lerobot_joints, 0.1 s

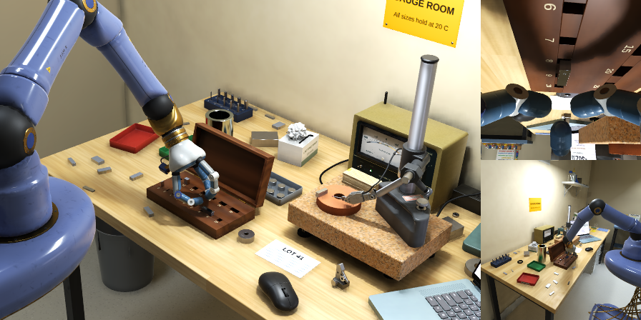R joints -34 59 -23 99 -30 40 69, 520 -35 64, 4 -65 -76, 90 -31 30, 19, tips 0 -17 133, 15 9 132, -15 9 133. Torso joints 573. Base. Camera -435 -1043 942, 63 60 -48, 70 -71 3
{"j1.pos": -33.7, "j2.pos": 58.9, "j3.pos": -23.5, "j4.pos": 99.2, "j5.pos": -29.7, "j6.pos": 40.2, "j7.pos": 69.2, "grip.pos": 13, "thumb_x.pos": 0.0, "thumb_y.pos": -17.1, "thumb_z.pos": 132.6, "index_x.pos": 15.0, "index_y.pos": 8.8, "index_z.pos": 132.4, "middle_x.pos": -14.9, "middle_y.pos": 8.7, "middle_z.pos": 132.6, "t1.pos": 573.3, "forward.pos": 0.0, "left.pos": 0.0, "turn_left.pos": 0.0}

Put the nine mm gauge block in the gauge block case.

{"j1.pos": -22.6, "j2.pos": 49.9, "j3.pos": -16.5, "j4.pos": 102.9, "j5.pos": -25.1, "j6.pos": 35.6, "j7.pos": 59.0, "grip.pos": 14, "thumb_x.pos": 0.0, "thumb_y.pos": -17.4, "thumb_z.pos": 132.5, "index_x.pos": 14.5, "index_y.pos": 8.9, "index_z.pos": 132.3, "middle_x.pos": -15.4, "middle_y.pos": 9.2, "middle_z.pos": 132.5, "t1.pos": 573.3, "forward.pos": -0.3, "left.pos": 0.0, "turn_left.pos": 0.0}
